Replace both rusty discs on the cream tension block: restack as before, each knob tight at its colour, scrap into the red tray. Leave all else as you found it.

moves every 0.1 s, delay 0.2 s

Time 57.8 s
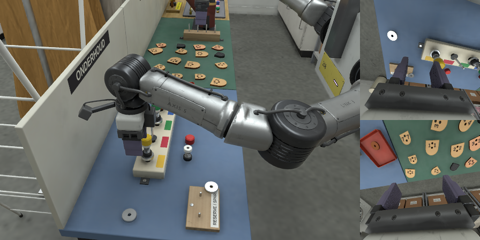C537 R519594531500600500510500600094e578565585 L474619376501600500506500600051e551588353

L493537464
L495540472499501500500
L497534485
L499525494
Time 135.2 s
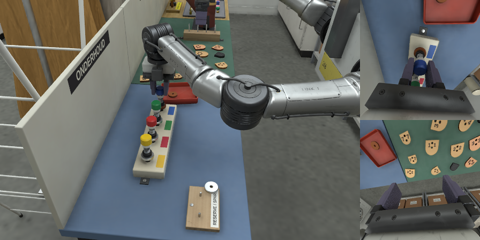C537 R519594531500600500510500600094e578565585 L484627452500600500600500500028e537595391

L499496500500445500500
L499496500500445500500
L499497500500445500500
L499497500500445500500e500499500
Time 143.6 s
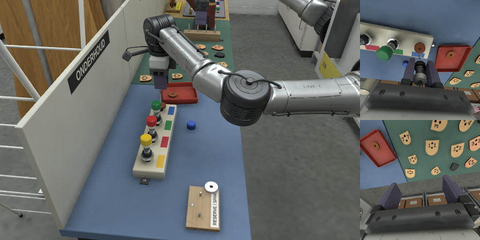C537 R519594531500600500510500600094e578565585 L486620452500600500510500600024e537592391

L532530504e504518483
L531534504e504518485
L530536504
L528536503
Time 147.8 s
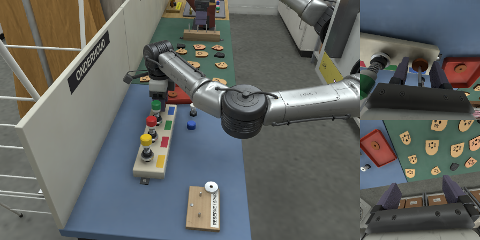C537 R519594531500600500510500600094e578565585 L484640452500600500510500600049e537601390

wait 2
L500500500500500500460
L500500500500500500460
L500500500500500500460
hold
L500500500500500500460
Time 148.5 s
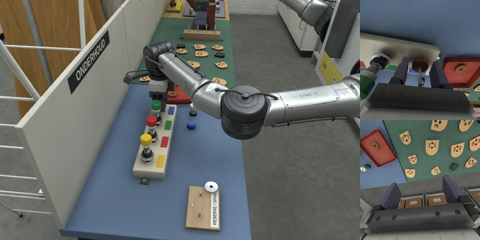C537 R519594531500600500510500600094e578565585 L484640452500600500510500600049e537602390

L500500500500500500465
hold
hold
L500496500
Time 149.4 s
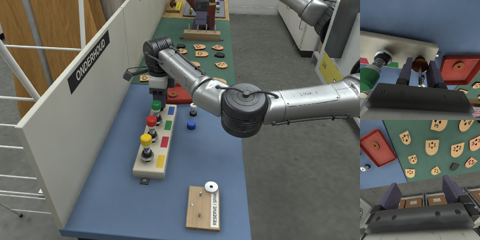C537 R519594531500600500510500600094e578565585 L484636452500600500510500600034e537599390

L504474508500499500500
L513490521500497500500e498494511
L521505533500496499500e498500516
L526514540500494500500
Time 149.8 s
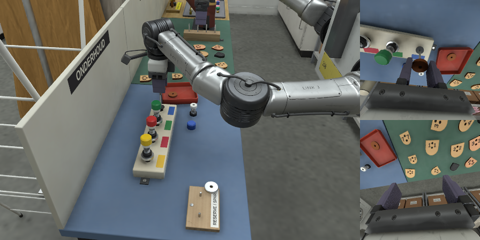C537 R519594531500600500510500600094e578565585 L484622452500600500509500600034e536593392

L527518543500493500500
L527521543500492500500
L526522541500493500500
L524525537500494500500
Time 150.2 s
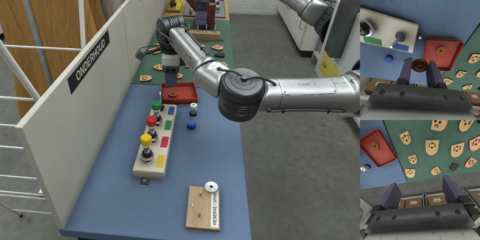C537 R519594531500600500510500600094e578565585 L494627468500600500501500600034e536595400

L519524529500495500500
L512521519
L506513509501498500500
L502506502
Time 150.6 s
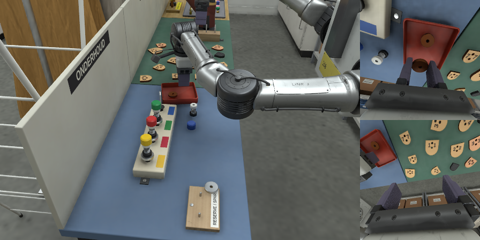C537 R519594531500600500510500600094e578565585 L503637484500600500492500600034e536601410

L500501500
hold
hold
hold
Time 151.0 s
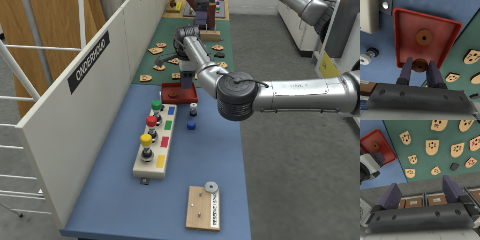C537 R519594531500600500510500600094e578565585 L505640486500600500490500600034e536604411

hold
L500506500
L500514500
L500520500e501507498
L500521500
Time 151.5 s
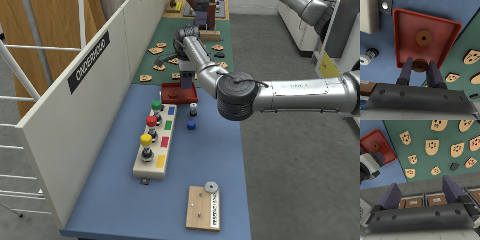C537 R519594531500600500510500600094e578565585 L505641486500600500490500600034e537604411

L500517499
L500512499
hold
L500502500
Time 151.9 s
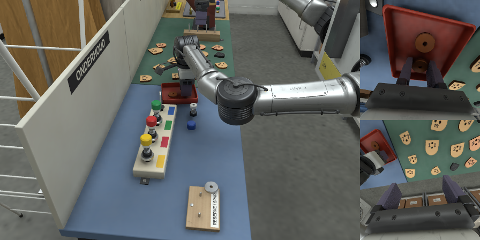C537 R519594531500600500510500600094e578565585 L505649486500600500490500600034e537608411

hold
hold
L500501500500500500517
hold
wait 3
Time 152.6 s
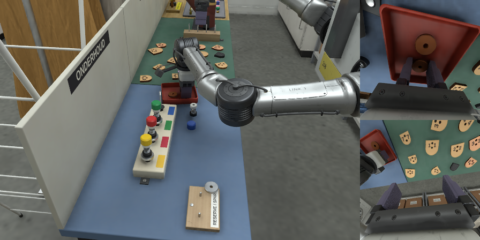C537 R519594531500600500510500600094e578565585 L505650486500600500490500600034e537608411

hold
hold
hold
L500495500
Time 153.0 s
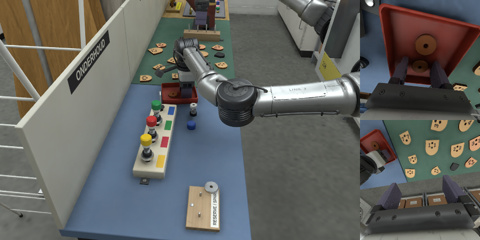C537 R519594531500600500510500600094e578565585 L505650486500600500490500600051e537608411

L500487500
L500478500
L500471500
L501473493
L503483480500501500500
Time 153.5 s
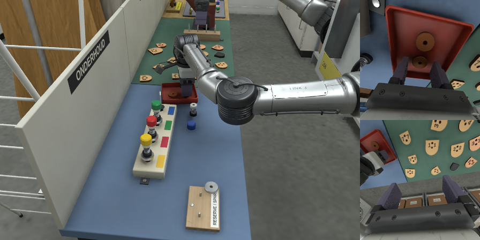C537 R519594531500600500510500600094e578565585 L505646486500600500490500600051e537606411

L504493464
L506496452499502499500e501498453
L507498445499502499500
L507498444500503500500
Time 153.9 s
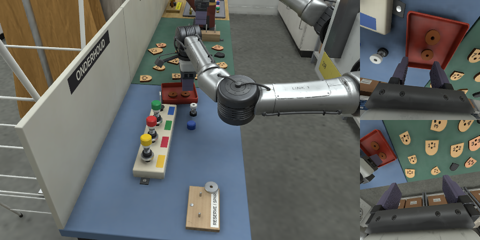C537 R519594531500600500510500600094e578565585 L506638478500600501491499600051e536603403

L508499445500503500500
L508499445500503499500
L508500445500503499500
L507500444500503500500
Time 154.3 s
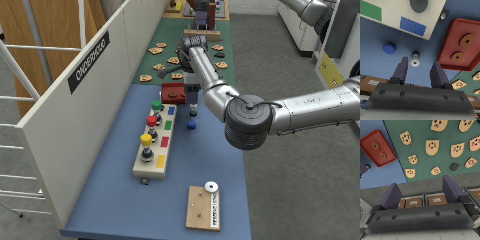C537 R519594531500600500510500600094e578565585 L509637455499600500495500600051e539603380

L507500444499503500500e523498451
L508500445499503499500e525494453
L508501445500503499500
L507501445500503500500
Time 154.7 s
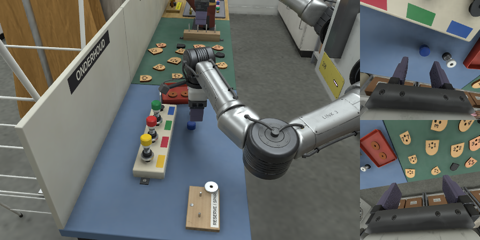C537 R519594531500600500510500600094e578565585 L513637432500600500499500600051e548604359

L507501445500503500500
L507501445500503500500
L507502445500503500500
L508502445499503500500
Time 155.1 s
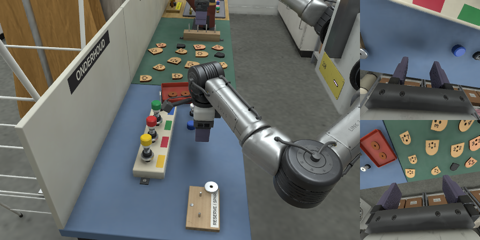C537 R519594531500600500510500600094e578565585 L516637409500600500504500600051e561602341

L508503446
L507504448500502500500
L506504456
L504505468500501499500
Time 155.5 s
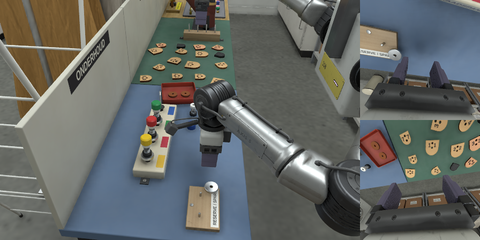C537 R519594531500600500510500600094e578565585 L520638386500600500508500600051e576601328

L502504482
hold
hold
hold
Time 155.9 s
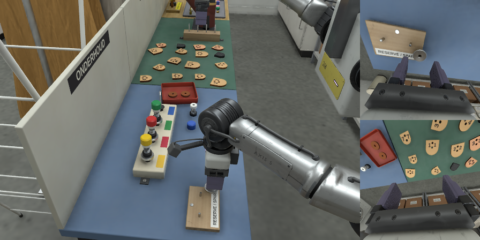C537 R519594531500600500510500600094e578565585 L522640372501600501509499600051e586600322

L500500500
hold
hold
L500506500
L500511500
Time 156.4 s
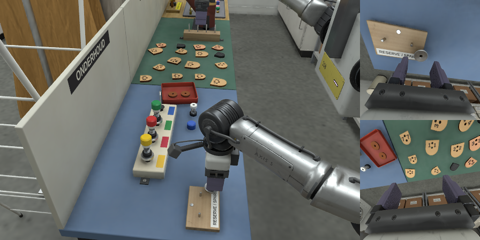C537 R519594531500600500510500600094e578565585 L522640371501600500509500600051e586600322

L501516500
L501518501
L501515501
L500510500e500499500
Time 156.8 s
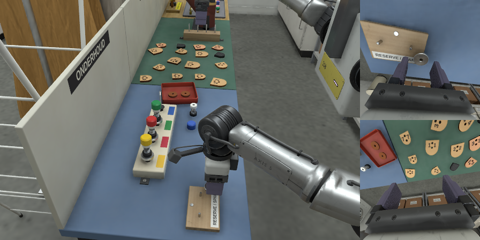C537 R519594531500600500510500600094e578565585 L522645372501600500509500600051e586601321

hold
L500501500
hold
hold
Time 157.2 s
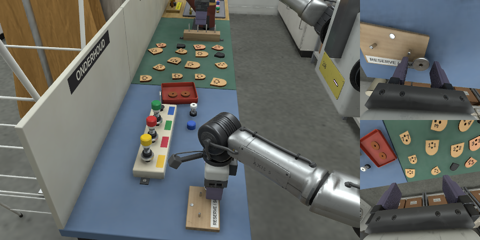C537 R519594531500600500510500600094e578565585 L522648372501600500509500600051e586601321

L500500500
hold
hold
L500500500500500500460
L500500500500500500460
L500500500500500500460
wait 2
L500500500500500500460
L500500500500500500465
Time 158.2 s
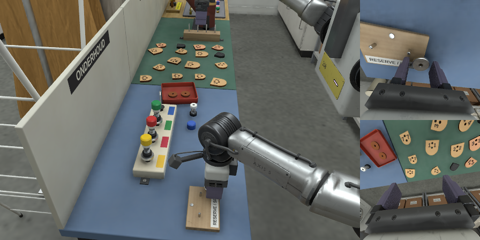C537 R519594531500600500510500600094e578565585 L522648372501600500509500600042e586601321

hold
L500496501
L499488502
L495479510
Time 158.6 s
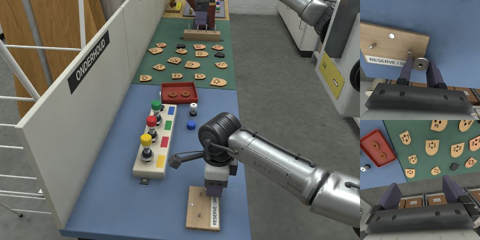C537 R519594531500600500510500600094e578565585 L522648372501600500509500600034e586601321

L488472524
L483472537
L480474545
L479478548
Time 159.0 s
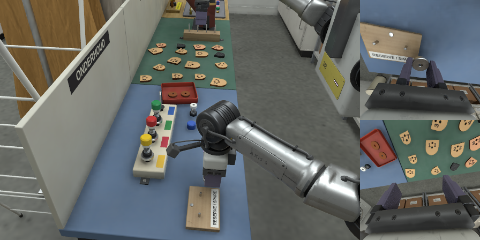C537 R519594531500600500510500600094e578565585 L520641376501600500509500600034e582600324

L478481548e460496535
L478482549e462494537
L478484549e465492538
L478485550
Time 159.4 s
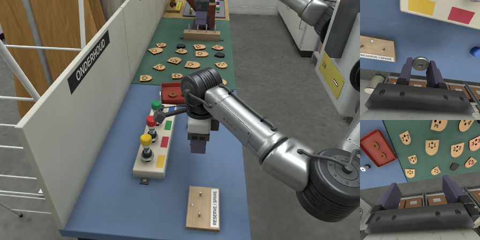C537 R519594531500600500510500600094e578565585 L511631395501600500509500600034e565600336

L478485550
L478487551e472487545
Re500498500 L478489550e476481545
L477489550e479482547
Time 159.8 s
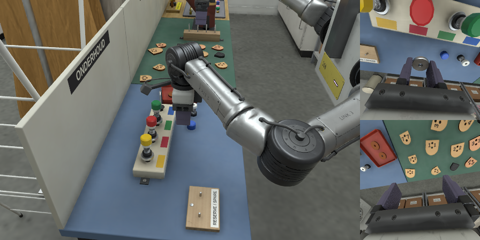C537 R519594531500600500510500600094e578565585 L501624416501600500509500600034e550597354

L477491550
L479493549
L480498546
L485505534
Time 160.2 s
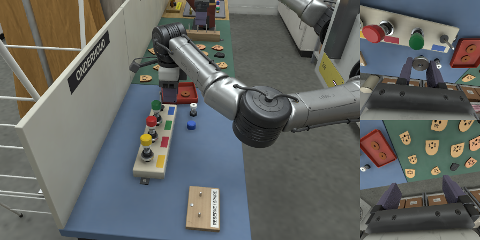C537 R519595531500600500510500600094e578566585 L492620437501600500509500600034e541590374

L492512517
L498514504
hold
hold
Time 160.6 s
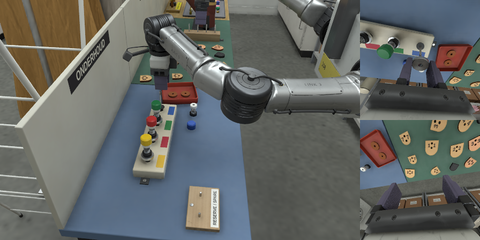C537 R519594531500600500510500600094e578566585 L485621452501600500509500600034e537590390

hold
hold
hold
hold
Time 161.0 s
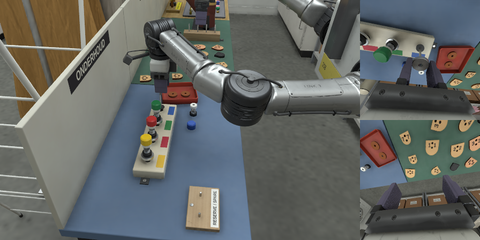C537 R519594531500600500510500600094e578566585 L485623452500600500509500600034e537591390

hold
hold
Re500496502 L499504499
L499507499
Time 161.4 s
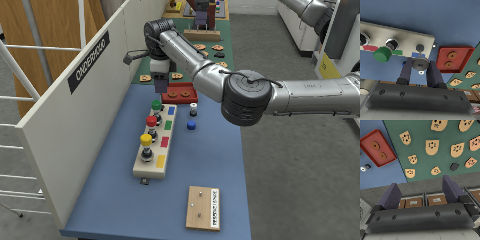C537 R519594531500600500510500600094e578566585 L485623452501600500509500600034e537591390

L500509499
L500509500
L500504500
hold
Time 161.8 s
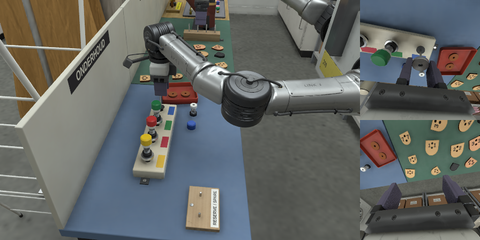C537 R519594531500600500510500600094e578565586 L485627451501600500509500600034e537592389

hold
L500504500
L500510500
L500518500
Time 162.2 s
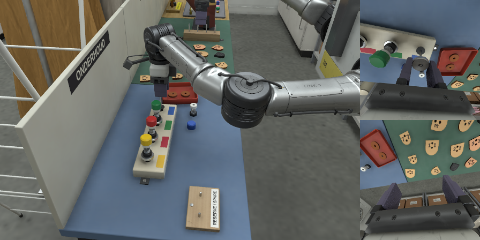C537 R519594531500600500510500600094e578565586 L485627451501600500509500600034e537592389

L500522500
L500523500
L500521500
L500516500
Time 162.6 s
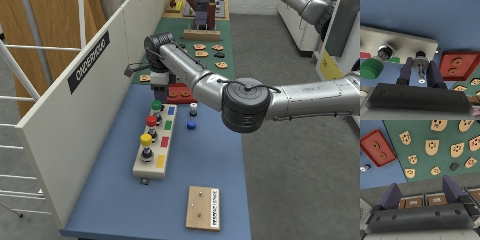C537 R519594531500600500510500600094e578565586 L485635451501600500509500600034e537596389

L500511500
hold
L500501500
hold
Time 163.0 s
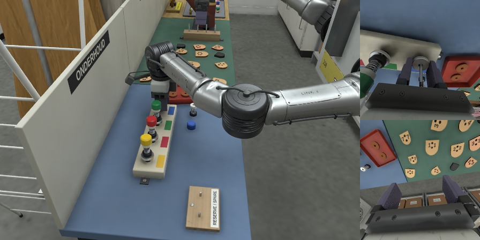C537 R519594531500600500510500600094e578565586 L485640451501600500509500600034e537599389

hold
L500501500500500500510
L500501500500500500507
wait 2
L500496500
L500489500
